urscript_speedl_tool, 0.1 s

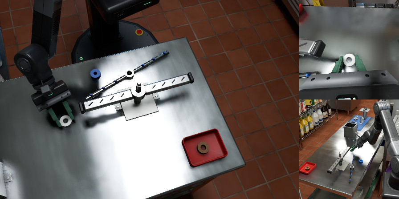R -208 964 364, 39 73 -56, -83 1 -56, 36. Camera 985, 7 90 42, 100 -8 0

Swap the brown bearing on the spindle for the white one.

speedl(in_tool([-0.001, -0.005, 0.000, -0.02, -0.01, -0.01]), a=5)
rq_move(194)
